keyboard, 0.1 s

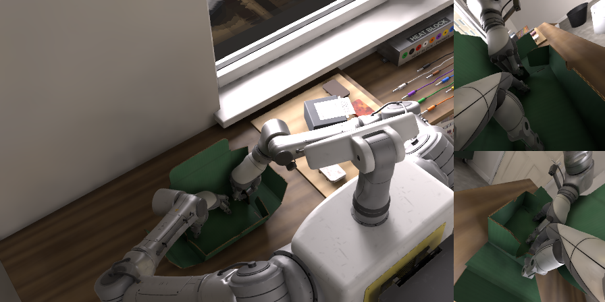R -75 1568 1185, -8 99 12, -84 -1 -55, 0, tips 19 44 122, 19 58 123, 7 49 68, -11 47 60. L -175 1587 1105, 4 100 2, -69 4 -73, 104, tips 8 13 132, 25 -111 135, 7 -113 135, -11 -44 71. Base. Camera 2383, -6 75 66, 100 8 0

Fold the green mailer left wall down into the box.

L> x10
